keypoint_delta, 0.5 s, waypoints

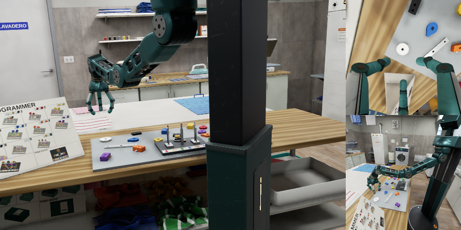R -360 304 1437, 0 100 0, 27 0 -96, 66, tips 0 -41 152, 36 21 153, -36 21 153. Base. Camera 473, -1 23 97, 100 5 0

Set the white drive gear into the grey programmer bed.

R505609509499500504500500495t500500500i500500500m500500500 B500500500
